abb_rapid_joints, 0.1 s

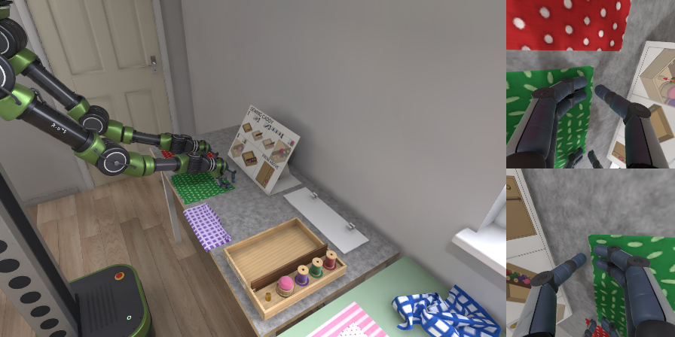R joints -15 28 41 -90 -14 -84, 743 -86 21, 48 0 -88, -88 0 -48, 11, tips 0 -15 145, 12 13 146, -12 13 146. L joints -13 26 44 -85 -12 -90, 739 104 20, 48 0 -88, 88 -1 48, 11, tips 0 15 145, 12 -13 146, -12 -13 146. Torso joints 718. Base. Camera 279 -1093 837, 42 72 -56, 86 -50 0
T_ROB_R: MoveAbsJ [-15.3,27.6,40.5,-90.0,-14.3,-84.2], vmax, fine, tool0;
T_ROB_R: g_MoveTo 11.2;
T_ROB_R: Set_thumb [0.0,-14.9,145.4];
T_ROB_R: Set_index [11.5,13.4,146.3];
T_ROB_R: Set_middle [-11.5,13.4,146.3];
T_ROB_L: MoveAbsJ [-13.5,25.6,43.7,-85.3,-12.5,-90.3], vmax, fine, tool0;
T_ROB_L: g_MoveTo 10.5;
T_ROB_L: Set_thumb [0.0,14.9,145.1];
T_ROB_L: Set_index [11.5,-12.9,146.4];
T_ROB_L: Set_middle [-11.5,-12.5,146.4];
Set_torso [717.6];
Set_base [0.0,0.0,0.0];

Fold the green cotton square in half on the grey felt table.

T_ROB_R: MoveAbsJ [-15.3,25.6,46.1,-76.6,-14.7,-98.1], vmax, fine, tool0;
T_ROB_R: g_MoveTo 16.1;
T_ROB_R: Set_thumb [0.0,-17.0,145.4];
T_ROB_R: Set_index [11.5,18.9,147.3];
T_ROB_R: Set_middle [-11.5,18.2,147.3];
T_ROB_L: MoveAbsJ [-13.4,23.9,48.7,-71.8,-13.2,-104.2], vmax, fine, tool0;
T_ROB_L: g_MoveTo 16.5;
T_ROB_L: Set_thumb [0.0,17.0,145.1];
T_ROB_L: Set_index [11.5,-19.0,147.9];
T_ROB_L: Set_middle [-11.5,-19.1,147.9];
Set_base [0.1,0.1,0.0];
